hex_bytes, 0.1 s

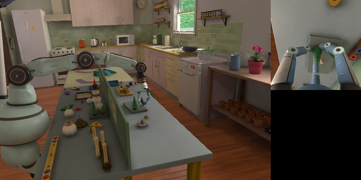R 27 499 1299, 3 100 -3, -100 3 4, 19, tips 0 -16 145, 16 9 146, -16 9 145. Base. Camera 554, -1 30 96, 100 5 0

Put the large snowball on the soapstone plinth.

800800800800800800F87800800800800800800800800800800800800
